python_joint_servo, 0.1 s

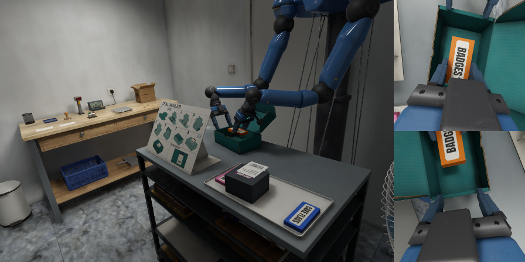R joints 17 16 79 32 -106 -104, 508 -225 84, -3 54 -84, 100 6 0, 82. L joints -24 16 84 27 -85 -62, 499 -77 98, 3 -50 -86, -100 -6 0, 53. Torso joints 830. Base. Camera 1144 865 500, -37 -87 -33, -90 42 -9
right.servo_j([0.289, 0.284, 1.384, 0.555, -1.843, -1.809])
right.gripper.move(0.082)
left.servo_j([-0.411, 0.275, 1.459, 0.468, -1.491, -1.078])
left.gripper.move(0.053)
torso.move(0.830)
base.move(0.000, 0.000, 0.000)

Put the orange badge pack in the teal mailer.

right.servo_j([0.280, 0.282, 1.356, 0.536, -1.815, -1.813])
left.servo_j([-0.431, 0.298, 1.313, 0.471, -1.373, -1.115])
left.gripper.move(0.050)
torso.move(0.829)
